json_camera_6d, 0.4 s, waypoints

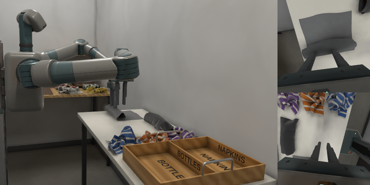R -99 55 1458, -4 99 16, -92 3 -39, 26. L -171 88 1809, -4 99 16, 38 16 -91, 70. Base. Camera 445, 4 -99 -16
{"right": {"position": [-0.099, 0.055, 1.458], "rotation": [0.392, 0.158, -0.906, -0.919, 0.027, -0.393], "gripper": 0.026}, "left": {"position": [-0.171, 0.088, 1.809], "rotation": [0.924, -0.028, 0.382, 0.381, 0.159, -0.911], "gripper": 0.070}, "base": [0.000, 0.000, 0.000]}

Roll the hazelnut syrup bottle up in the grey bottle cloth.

{"right": {"position": [-0.099, 0.055, 1.458], "rotation": [0.392, 0.158, -0.906, -0.919, 0.026, -0.393], "gripper": 0.026}, "left": {"position": [-0.149, 0.090, 1.819], "rotation": [0.924, -0.026, 0.382, 0.381, 0.156, -0.911], "gripper": 0.070}, "base": [0.000, 0.000, 0.000]}
